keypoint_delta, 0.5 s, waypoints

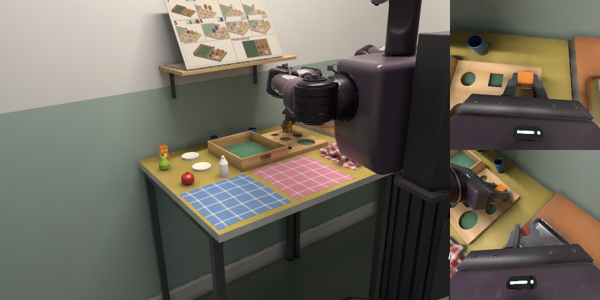R 409 423 1609, -64 76 12, 19 0 98, 19. L 246 490 1566, -34 77 54, 85 1 52, 29. Base. Camera 539, -2 35 94, 100 6 0

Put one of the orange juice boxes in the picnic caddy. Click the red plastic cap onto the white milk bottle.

R500500500502500509498500491 L500498499517500509485500489 B501499500
